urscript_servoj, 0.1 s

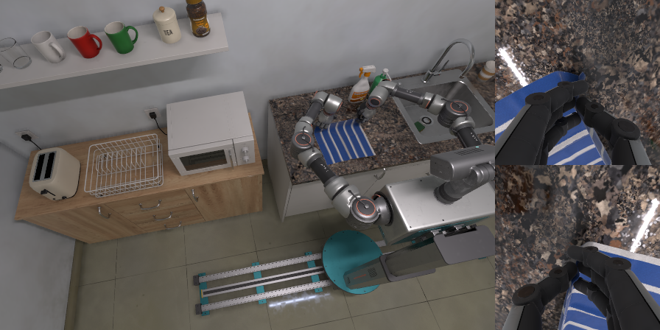R joints 85 17 -94 60 -99 75 28, 691 -89 976, 19 0 -98, -94 -29 -18, 0, tips 0 -9 146, 23 -2 145, 0 8 149, -23 1 146. L joints 85 24 -92 64 -99 76 12, 695 149 985, 19 0 -98, 86 -48 17, 0, tips 0 7 146, 23 3 146, 0 -9 149, -23 -1 146. Torso joints 766. Base. Camera -165 688 2270, 47 -4 -88, -19 -98 -5
servoj([1.4887, 0.2943, -1.6374, 1.0516, -1.7245, 1.3163, 0.4903]) # right
rq_move(255) # right
set_thumb([0.000, -0.009, 0.146]) # right
set_index([0.023, -0.002, 0.145]) # right
set_middle([0.000, 0.008, 0.149]) # right
set_ring([-0.023, 0.001, 0.146]) # right
servoj([1.4898, 0.4204, -1.6093, 1.1152, -1.7341, 1.3306, 0.2155]) # left
rq_move(255) # left
set_thumb([0.000, 0.007, 0.146]) # left
set_index([0.023, 0.003, 0.146]) # left
set_middle([0.000, -0.009, 0.149]) # left
set_ring([-0.023, -0.001, 0.146]) # left
set_torso([0.766])
set_base([0.000, 0.000, 0.0000])

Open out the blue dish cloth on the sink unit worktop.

servoj([1.4980, 0.3469, -1.6487, 1.1906, -1.7190, 1.3395, 0.4150]) # right
set_thumb([0.000, -0.002, 0.142]) # right
set_index([0.023, -0.003, 0.145]) # right
set_middle([0.000, -0.002, 0.146]) # right
servoj([1.4966, 0.4832, -1.6161, 1.2781, -1.7295, 1.3598, 0.2598]) # left
rq_move(254) # left
set_thumb([0.000, 0.000, 0.143]) # left
set_index([0.023, 0.002, 0.146]) # left
set_middle([0.000, 0.000, 0.146]) # left
